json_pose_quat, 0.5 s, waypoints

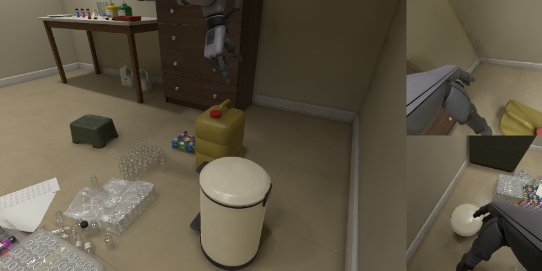R 542 -123 703, 43 37 -82, -8 -89 -45, 71, tips 15 -12 123, 26 104 124, 5 44 75, -11 40 66, -27 37 60. L 281 343 763, 13 -5 -99, -57 -82 -3, 96, tips 15 12 123, 26 -105 124, 5 -106 125, -16 -106 122, -40 -102 103. Base. Camera 806 -847 896, -40 77 -50, 89 46 0
{"right": {"position": [0.542, -0.123, 0.703], "rotation": [0.215, -0.950, 0.090, -0.207], "gripper": 0.071, "thumb": [0.015, -0.012, 0.123], "index": [0.026, 0.104, 0.124], "middle": [0.005, 0.044, 0.075], "ring": [-0.011, 0.040, 0.066], "little": [-0.027, 0.037, 0.060]}, "left": {"position": [0.281, 0.343, 0.763], "rotation": [0.004, 0.952, -0.298, 0.069], "gripper": 0.096, "thumb": [0.015, 0.012, 0.123], "index": [0.026, -0.105, 0.124], "middle": [0.005, -0.106, 0.125], "ring": [-0.016, -0.106, 0.122], "little": [-0.040, -0.102, 0.103]}, "base": [0.000, 0.000, 0.000]}

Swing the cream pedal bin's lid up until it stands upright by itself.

{"right": {"position": [0.491, -0.155, 0.658], "rotation": [0.237, -0.848, 0.318, -0.351], "middle": [0.005, 0.044, 0.074]}, "left": {"position": [0.282, 0.343, 0.763]}}
